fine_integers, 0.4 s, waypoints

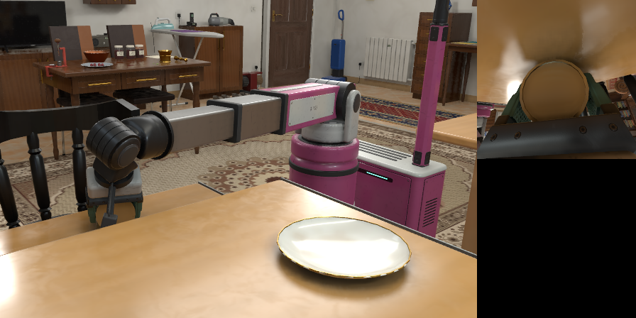R 779 220 37, -17 -47 -87, 94 -35 0, 73. Camera 1162 1088 433, -59 -75 -30, -78 62 1
77907,21978,3679,22811,15879,-6089,7319

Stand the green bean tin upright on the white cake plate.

76929,25709,13018,24078,16760,-3861,6290
